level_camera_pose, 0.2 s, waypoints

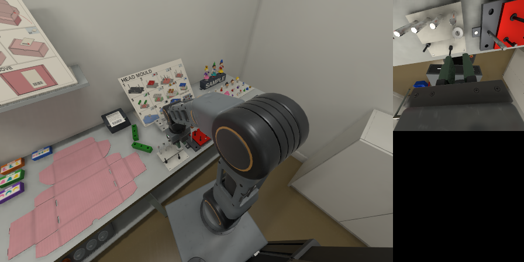R -78 504 365, 0 100 0, 76 -1 65, 20. Base. Head -27 49. Camera 611, 0 76 65, 100 0 0
R481626341500600500576499565020 B500500500 E500500

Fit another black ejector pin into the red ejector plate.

R476635337500600500576501565020
